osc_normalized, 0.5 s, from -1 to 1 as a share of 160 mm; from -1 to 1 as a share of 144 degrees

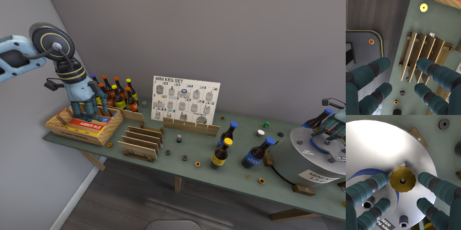R 446 -647 953, 0 0 -100, 61 -79 0, 35, tips 19 -26 131, 19 25 131, -19 25 131, -19 -25 131. L 438 262 1072, 0 0 -100, 100 0 0, 30, tips 18 23 131, 19 -23 131, -19 -23 131, -19 23 131. Base. Head 0 45. Camera 135 -1 1370, 70 0 -71, 0 -100 0

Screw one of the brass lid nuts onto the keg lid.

[0.003, -0.003, 0.003, 0.000, 0.002, 0.016, 0.37, 0.000, 0.000, 0.000, 0.000, 0.000, 0.000, 0.000, 0.000, 0.000, 0.000, 0.000, 0.000, 0.000, 0.000, 0.000, 0.000, 0.000, 0.000, 0.44, 0.000, 0.000, 0.000, 0.000, 0.000, 0.000, 0.000, 0.000, 0.000, 0.000, 0.000, 0.000, 0.000, 0.000, 0.000, 0.000, 0.000]
